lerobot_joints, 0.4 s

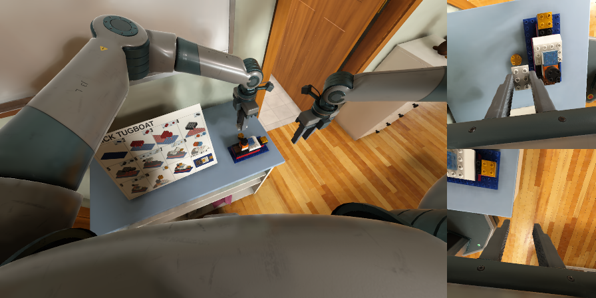R joints 99 64 -123 124 79 -68 44, 462 -362 148, 0 0 -100, 29 -96 0, 45. L joints 91 -4 -112 81 94 -68 11, 567 -128 136, 1 0 -100, -96 -29 -1, 31. Torso joints 772. Base. Head -5 61. Camera 122 -8 719, 49 -4 -87, -9 -100 0
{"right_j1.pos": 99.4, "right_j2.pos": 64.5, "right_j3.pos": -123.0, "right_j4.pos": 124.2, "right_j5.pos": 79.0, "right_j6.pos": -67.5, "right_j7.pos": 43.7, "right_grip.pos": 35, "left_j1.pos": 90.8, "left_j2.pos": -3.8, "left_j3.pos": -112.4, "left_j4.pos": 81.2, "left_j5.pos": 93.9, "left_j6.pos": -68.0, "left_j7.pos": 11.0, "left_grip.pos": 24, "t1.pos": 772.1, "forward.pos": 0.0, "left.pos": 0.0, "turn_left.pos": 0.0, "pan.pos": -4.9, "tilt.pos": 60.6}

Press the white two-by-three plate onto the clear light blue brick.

{"right_j1.pos": 99.4, "right_j2.pos": 64.3, "right_j3.pos": -123.0, "right_j4.pos": 124.2, "right_j5.pos": 79.0, "right_j6.pos": -67.5, "right_j7.pos": 43.8, "right_grip.pos": 35, "left_j1.pos": 89.9, "left_j2.pos": -9.4, "left_j3.pos": -112.4, "left_j4.pos": 83.6, "left_j5.pos": 92.3, "left_j6.pos": -67.8, "left_j7.pos": 19.4, "left_grip.pos": 16, "t1.pos": 772.3, "forward.pos": 0.0, "left.pos": 0.0, "turn_left.pos": 0.0, "pan.pos": -4.9, "tilt.pos": 60.6}
